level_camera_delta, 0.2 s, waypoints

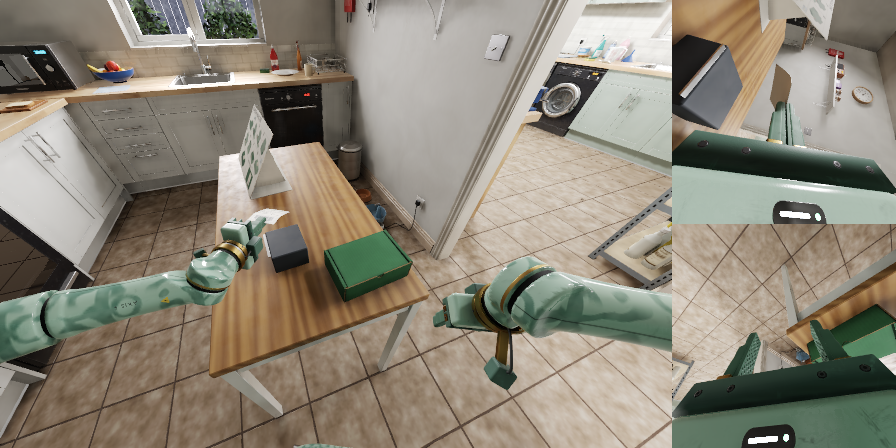R 243 446 190, 3 97 26, -99 0 10, 70. L -198 400 434, 20 17 96, 3 -98 17, 0. Base. Camera 596, 0 68 73, 100 0 0

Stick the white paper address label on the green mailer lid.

R500500500 L506495499500488501499 B500500500
